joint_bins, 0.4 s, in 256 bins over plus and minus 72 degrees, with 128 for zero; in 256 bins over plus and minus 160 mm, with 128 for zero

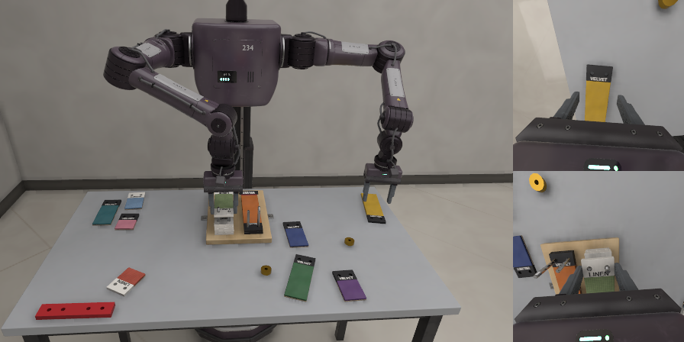R joints 92 19 -114 96 -66 -1 -13, 440 -51 939, 0 0 -100, -1 -100 0, 57. L joints 90 87 -119 101 -61 -6 -89, 350 471 905, 0 0 -100, -21 -98 0, 70. Torso joints 838. Base. Camera 1356 -55 1553, -88 10 -47, 9 100 3

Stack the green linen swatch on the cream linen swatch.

124 127 126 125 131 125 126 110 118 119 124 120 143 129 128 163 128 128 128 128
